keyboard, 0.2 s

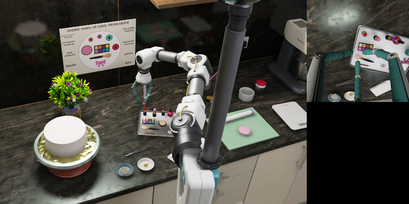R 5 1316 1663, 0 100 -1, 95 0 -31, 29, tips 0 -21 199, 18 10 199, -18 10 199. Base. Camera 2395, 3 62 78, 100 -5 0

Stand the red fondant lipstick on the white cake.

> d8 f26 w23 q3
